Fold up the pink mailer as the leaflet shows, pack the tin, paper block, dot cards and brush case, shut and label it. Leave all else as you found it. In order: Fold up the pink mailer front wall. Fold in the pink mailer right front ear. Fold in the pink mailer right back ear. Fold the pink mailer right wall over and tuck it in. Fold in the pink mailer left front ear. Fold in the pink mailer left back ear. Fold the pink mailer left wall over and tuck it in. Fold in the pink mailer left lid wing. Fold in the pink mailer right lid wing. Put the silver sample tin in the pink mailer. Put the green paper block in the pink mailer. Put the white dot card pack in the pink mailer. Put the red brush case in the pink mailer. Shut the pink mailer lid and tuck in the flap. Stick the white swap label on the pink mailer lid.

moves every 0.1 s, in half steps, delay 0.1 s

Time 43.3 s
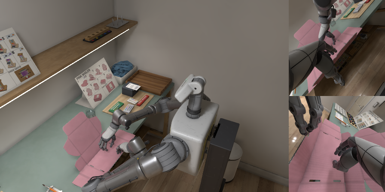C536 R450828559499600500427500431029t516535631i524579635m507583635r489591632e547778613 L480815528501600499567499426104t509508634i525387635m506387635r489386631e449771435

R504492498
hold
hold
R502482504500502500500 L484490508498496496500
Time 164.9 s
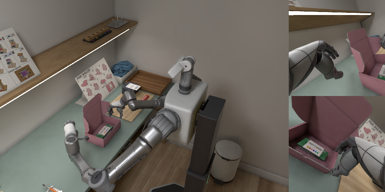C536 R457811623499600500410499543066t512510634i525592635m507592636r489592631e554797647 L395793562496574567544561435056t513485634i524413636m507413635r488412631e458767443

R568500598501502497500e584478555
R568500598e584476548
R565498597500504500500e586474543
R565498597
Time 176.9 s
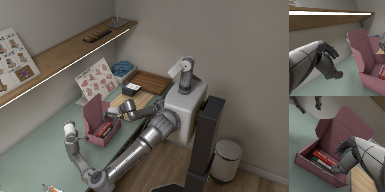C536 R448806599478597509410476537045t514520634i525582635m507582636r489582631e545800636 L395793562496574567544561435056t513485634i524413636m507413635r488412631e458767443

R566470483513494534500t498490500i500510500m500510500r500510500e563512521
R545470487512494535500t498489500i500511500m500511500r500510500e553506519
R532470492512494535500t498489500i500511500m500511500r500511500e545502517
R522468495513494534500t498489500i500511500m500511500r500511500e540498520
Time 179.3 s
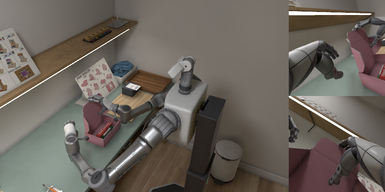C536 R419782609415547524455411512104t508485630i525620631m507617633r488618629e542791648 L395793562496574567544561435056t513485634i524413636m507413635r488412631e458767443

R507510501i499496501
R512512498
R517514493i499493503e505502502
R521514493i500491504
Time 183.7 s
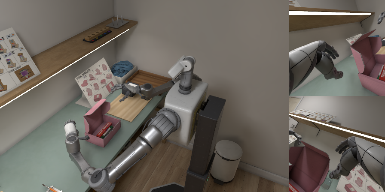C536 R457776638423562483437423509077t510501634i525594636m507594635r489593631e590766681 L395793563496574567544561435056t513485634i524413636m507413635r488412631e457767443

R462536556495478482500t502510500i500497500m500496500 L505498509
R443550551499480485500t500502500i500498500m500498500 L506498511
R432556543501480484500t500505500i500494500m500496500e417538480 L506498511
R428556536501480484500t500502500i500499500m500499500e404522485 L508498511
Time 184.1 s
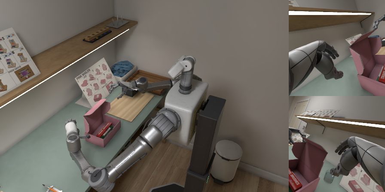C536 R450784649435569468427431501061t512511634i525588636m507588635r489588631e586771678 L396793566496574567544561435056t513485634i524413636m507413635r488412631e457767445

R438542515500484487500t500503500i500499500 L516500521
R456524476501490493500i500502500 L529502541
R474510455t500501500 L532502547
R492502468 L521498527
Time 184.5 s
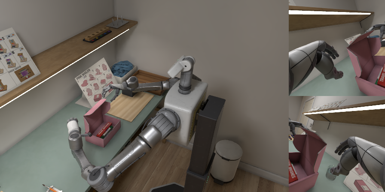C536 R437793651445574460422438493057t513514634i525586636m507587635r489588631e570774675 L399794571496574567544561435056t513485634i524413636m507413635r488412631e455767447

R501498488502502499500
hold
hold
hold
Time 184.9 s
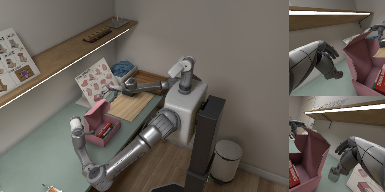C536 R436794647446574461421439492057t513514634i525587636m507587635r489588631e568773675 L401794574496574567544561435056t513485634i524413636m507413635r488412631e455767449

hold
hold
L504498498
R503498496 L503498496
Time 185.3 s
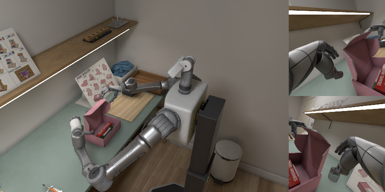C536 R436794647446574461421439492057t513514634i525587636m507587635r489588631e568773675 L401794574496574567544561435056t513485634i524413636m507413635r488412631e455767449

hold
hold
hold
R491500478 L513500520
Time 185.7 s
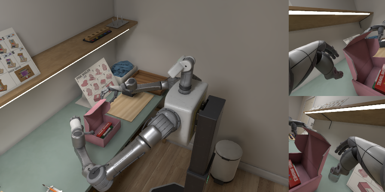C536 R436794647446574461421439492057t513514634i525587636m507587635r489588631e568773675 L401794574496574567544561435056t513485634i524413636m507413635r488412631e455767448

R482500457 L526500541
R479500448 L532500551
R485498449 L532498547
R489498449 L531498542
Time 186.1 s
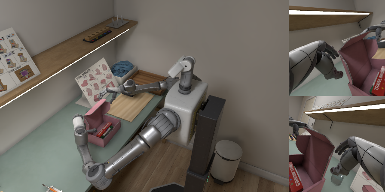C536 R433794640446574461421439492057t513514634i525587636m507587635r489588631e564773675 L405794581496574567544561435056t513485634i524413636m507413635r488412631e453768452

R495496453 L534496534
R508500460501498502500 L540500515501500502500
R523504467502498504500t500502500 L545504494502500504500
R543512470503500505500 L551510480503500505500
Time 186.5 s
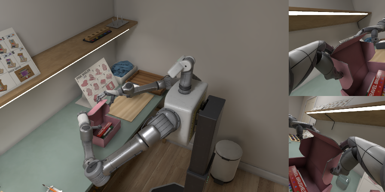C536 R432794631446574461422438492058t512513634i524588636m507587635r489588631e561770676 L411794588495574567544562435057t512487634i524413636m507413635r488412631e451767455

R558516472502500508500 L554516474504500507500t500498500
R558524474503500510500t500502500 L554524474505502509500
R553530476503500510500 L550530478506502511500
R543536479506500511500 L543536479506500511500
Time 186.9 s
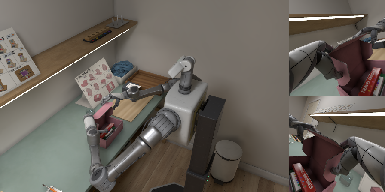C536 R442798626442572463425435491057t513514634i524588636m507587635r489588631e571776674 L421797583492573568541565436056t513486634i524413636m507413635r488412631e459774450

R536538483506500511500 L537538480506500511500i501500500
R524524490503500510500e532564440 L523526488504500507500i501501500
R512510496i501498499e514534466 L509512495
R502502499500500500500e499510489
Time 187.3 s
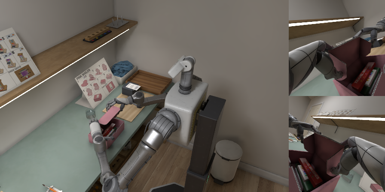C536 R449804623437569465430430488057t513515634i525588636m507587635r489588631e581790663 L428804580487570571536570438057t513485634i525411636m507413635r488412631e472787448

Re495502498 L500502500i500503500
hold
hold
R518488529t500498500i499500501m500502500r500502500 L501498493i499503500
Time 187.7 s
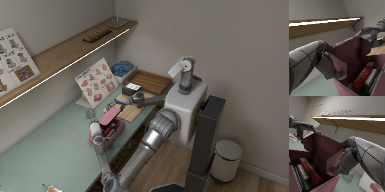C536 R449804623437569465429430489056t513515634i526588635m507587635r489588631e581791662 L428804580487569571536570438057t513485634i525412636m507413635r488412631e473788448

R532476556t499494500i499504501m500505500r500505500 L498498488
R531466554501502497500t498491499i499508500m500508500r500508500 L497498486i499504499
R518460529498506492500t499492500i500508500m500507500r500507500 L497498490
R504454507497510486500
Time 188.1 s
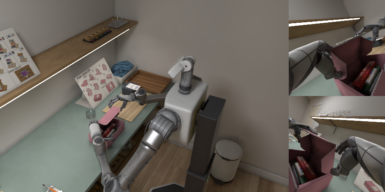C536 R453801631437570465429431489066t512510634i525592636m507592635r489593631e586787666 L428804578487570571536570438056t513485634i525412635m507413635r488412631e474787447

R496452493498512483500 L498500496
R496448493500514482500 Li500502500
R499438494498518479500e426294573
R499430494496520475500
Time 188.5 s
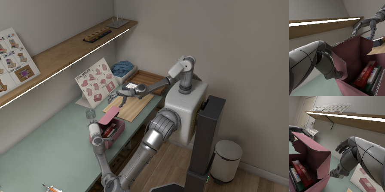C536 R453791631442576469421438496075t511505634i525597636m507596635r489597631e577754686 L427804577487570571536570438056t513485634i524413635m507413635r488412631e474787446

R499432489498522471500 Lt500500501i501502501
R496436484499524469500
R493450474503526471500
R491470462508528477500 Li500501500
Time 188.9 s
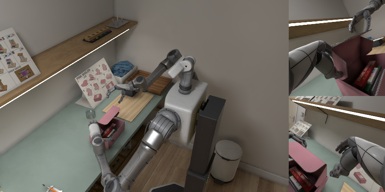C536 R452778630453585475412454511075t511505634i525597636m507596635r489597631e564721691 L427804577487570571536570438056t513486635i525414636m507413635r488412631e474787446

R488484443515528485500 Lt500500499
R483490421521530489500
R479492405524530490500e337490432
R474494396525530491500e326496407
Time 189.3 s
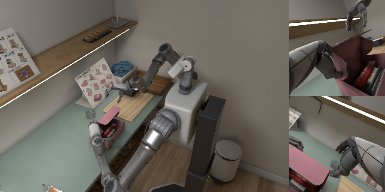C536 R450774621460591491411463527075t511505634i525597636m507596635r489597631e545711686 L427804577487570571536570438056t513486634i525414636m507413635r488412631e474787446

R475496402523528492500e342500398
R478502416519524492500e373506405 Lt500499500i500500499
R480512436512516493500e409510422
R485534454503508494500e442524447
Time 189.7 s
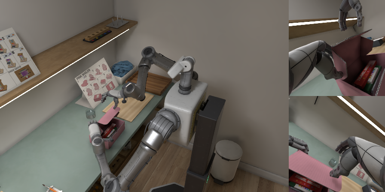C536 R445774605466593513416463539075t511505634i525597636m507596635r489597631e515710668 L427804577487570571536570438056t513486634i525413635m507413635r488412631e474787446

R489538472499502494500 Li500500501
R495520487
hold
hold
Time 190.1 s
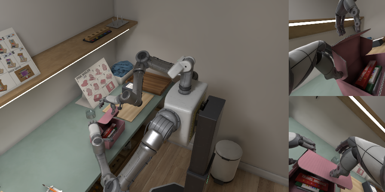C536 R443780598470594516416466542075t511505634i525597636m507596635r489597631e507714660 L427804577487570571536570438057t513486634i525412636m507413635r488412631e474787446

hold
R515514494499494498500 Lt500499500
R526530489497488495500
R528542490496490493500
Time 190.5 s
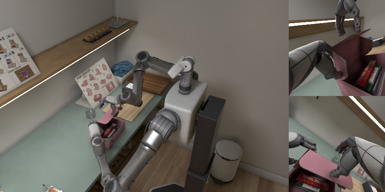C536 R443781597470594515415466541075t511505634i525597636m507596635r489597631e507715660 L427804577487569571536570438057t513486634i525413636m507413635r488412631e474787446

R523544492495496491500
R520548494494500489500e498528496 L500498500i500501499
R513548495495500491500e498522496 L495494496
R510548497495500491500 L484488483
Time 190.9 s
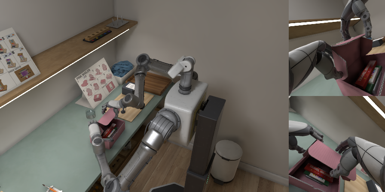C536 R448790595476596511412473538075t511505634i525597636m507596635r489597631e508720661 L427804577487569571536570438056t513486634i525413636m507413635r488412631e474787446

R508550498495500491500 L474484473i500499500
R504550500495500491500i500498500m499498500 L478486467494502497500
R501552502495500491500e501526497 L486492465487506493500
R498554505494500489500t501507500m500497500r501500500e500522496 L492492464479510491500
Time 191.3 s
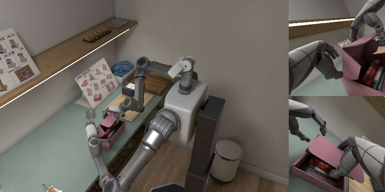C536 R449800595481598509410479539081t511502634i525600635m507599635r489598631e508726660 L423802572488571570536569437056t513485634i525413635m507413635r488412631e472783443

R495560507494500489500t502515501i499492501m500494501r500499500 L498496462473512487500
R497560506t501521501i499486502m500489501 L502498461469512485500t500501500
R502558504494500489500t501519501i499484502r500495501 L507500458468512483500
R509548500491500482500t501517500 L516498453469512485500e453374489
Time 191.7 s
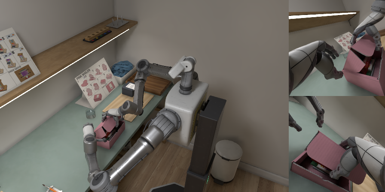C536 R448808595482598508410481539085t511504634i525605634m506605634r489603630e508731659 L423802564499582557536554424056t513485634i525413635m507413635r488412631e459760436

R512540498489500474500t500512500r500497501 L522498452470512486500e467392493
R511520499491500480500t499502499i501500500m500499500 L518498466479508491500e479432500
Rt499502500i500499500 Le490472503
R504508503496500493500t499502500i500498500
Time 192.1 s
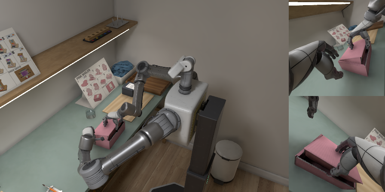C536 R449815594492600504408491539071t512510634i524596636m506599634r489599632e508733659 L426803554511591541535535413056t513486634i525413635m507413635r488412631e452739434

Rt500503500i500498500m500497501
Rt500507500i500497500m500496501
Rt500513500i500495501m500495501
Rt501515500i500493501r500499500 L504498503
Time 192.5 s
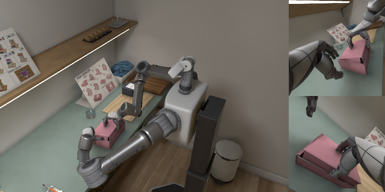C536 R450815594493600503408492539078t511504634i525597635m506599634r489598632e508733659 L426803554512591540535534413056t513486634i525413635m507413635r488412631e452738434

Rt501516500m500494501
Rt501516500i500493500 L502500504
Rt501515500r500499500 L502500504
Rt501515499
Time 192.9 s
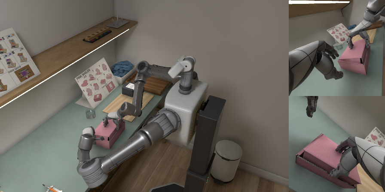C536 R450815594493600503408492539076t511506634i525597636m506599635r489597632e508733659 L426803554512591540535534413056t513486634i525413635m507413635r488412631e451738434

Rt500515499
Rt500515499r500499500
Rt500512500
R504504498494500485500t500510500i500496500m500496500r500500499
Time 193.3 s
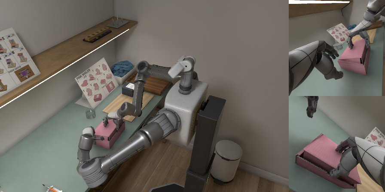C536 R450815594493600503408492539075t511507634i525596636m506599635r489597632e508733659 L426803554512591540535534413056t513486634i525413635m507413635r488412631e451738434

R510504493488500473500t499502500i500501500m500500501r500504500
R511506490485500467500t499495500i500505500m500503501r500507500e492472498
R507508492486500469500t499492500i500505500m500502501r500506500
R503502496489500479500
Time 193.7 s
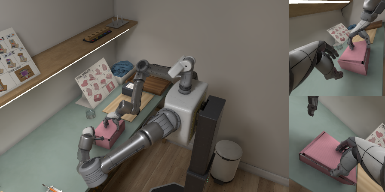C536 R451816593506600498408506540078t511507634i525599636m506603635r489600632e508730659 L426803554512591540535534413056t513486634i525413635m507413635r488412631e451738434

hold
R504500500r500501500
R504502500499500498500m501498501
Rm502498501
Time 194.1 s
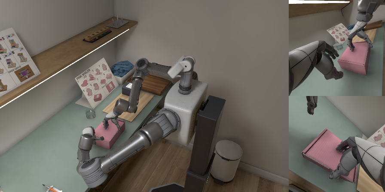C536 R452816593515599493410516539089t510499634i525603635m506605635r489603631e507728659 L426803554512591540535534413056t513486634i525413635m507413635r488412631e451738434

Rm502497501
hold
Re509528504
R504502498499498498500m501497500e526572511
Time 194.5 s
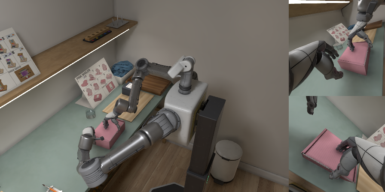C536 R452816593515599494410516540089t510499634i525603635m507605635r489604631e507728659 L426803554512591540535534413056t513486634i525413635m507413635r488412631e451738434

Re541604512
Re545616503
R504502503e547618495
Rm500499501e545616483
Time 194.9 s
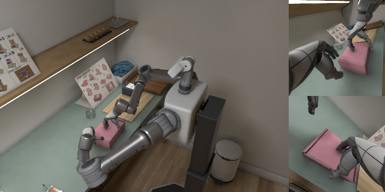C536 R452816592516599494409517539088t510499634i525603635m507602635r489604631e514745661 L426803554512591540535534413056t513486634i525413635m507413635r488412631e451738434

Re544614472
Rm499500501e545612460
Re544608450 L503498501
Re541602437
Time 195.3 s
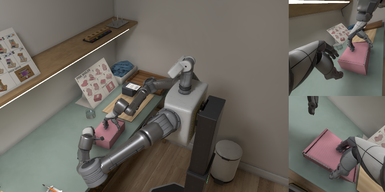C536 R452816592516598493409517539088t510499634i525603635m507602636r489604631e523768656 L426803554512591540535534413056t513486634i525413635m507413635r488412631e451738434

Re540598429
Rm500501500e537590420
R505492504t500501500i500497500m500498500r500498500e528572424
R505462504t501505500i500494500m500495500r500494500e502530452
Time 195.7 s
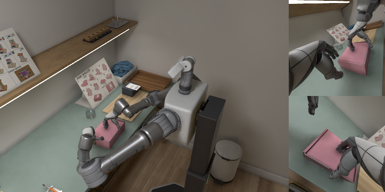C536 R452816592516598493409517538088t510499634i525603635m507602636r489604631e531788643 L426803554512591540535534413056t513486634i525413635m507413635r488412631e451738434

R508438511503502505500t501508500i500491500m500491500r500491500
R521438532509502518500t502510500i500490500m500490500r500490500
R537458557514500527500t502510500i500489500m500489500r500490500
R552472581514500527500t502510500i500489500m500489500r500490500
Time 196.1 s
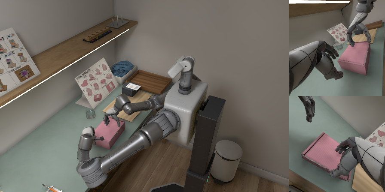C536 R453807595511599495409512539071t511507634i525593635m507593636r489595631e533792639 L426803554512591540535534413056t513486634i525413635m507413635r488412631e451738434

R560480595511500526500t502510500i500489500m500489500r500489500e595498576
R561486601511502526500t502510500i500490500m500489500r500489500e610492580
R560492604511502526500t502510500m500494500r500489500
R560496604512500523500t501509500i500495500m500494500r500495500
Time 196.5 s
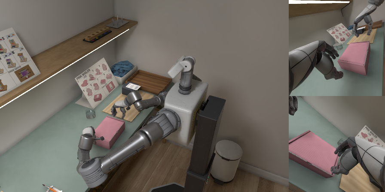C536 R463802613491600504409491540044t513519634i525579635m507579636r489581631e552791654 L426803554512591540535534413056t513486634i525413635m507413635r488412631e451738434

R560498604512500523500t500499500i500499500m500498500r500496500
R558500605512502523500t500503499i500495499m500496499e638470547
R556504606510504524500t500501500i500498500m500499500e638464538
R556508606512502523500t500501500i501500500m500499500e634458526
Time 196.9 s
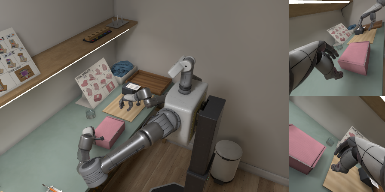C536 R473802634475596511412473538033t514525634i525575635m506574635r489574631e579787665 L426803554512591540535534413056t513486634i525413635m507413635r488412631e451738434

R555510604511502521500t500506499i500498499m500498499e630458515
R555510604511502521500t500501500i500499500m500500499e622458503
R553510605509502520500t500502500m500499500
R553512605510502519500t500505499i500498500m500499500
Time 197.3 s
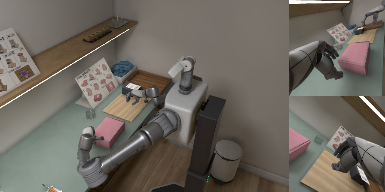C536 R483803656461590518418457537026t515529633i525572634m506572635r489573631e605778670 L426803554512591540535534413056t513486634i525413635m507413635r488412631e451738434

R552512606511504521500t500498501i500501501m500501501
R552514606511504521500t500498501
R552516606511502521500e562530438
R552518606512502523500e544554420
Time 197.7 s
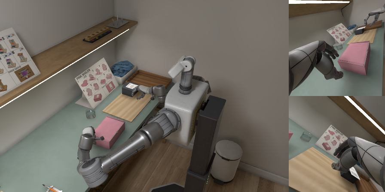C536 R492805678450583525425444535028t515529634i525573636m507573635r489573631e624776664 L426803554512591540535534413056t513486634i525413635m507413635r488412631e451738434

R552520606512504523500
R551524604512504523500
R550526603513504525500
R544530596513504525500
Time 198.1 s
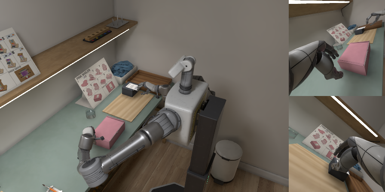C536 R501808700438572531435430531029t515528634i525573636m507573636r489573631e629789646 L426803554512591540535534413056t513486634i525413635m507413635r488412631e451738434

R539530586512504527500
R530530570512504527500
R514530556511504526500
R482530543507504514500
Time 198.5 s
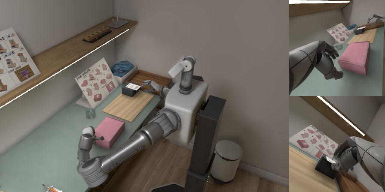C536 R508814718426556538450417525029t515528634i525573636m507573636r489573631e612807629 L426803554512591540535534413056t513486634i525413635m507413635r488412631e451738434

R462528531
R470516516
hold
hold
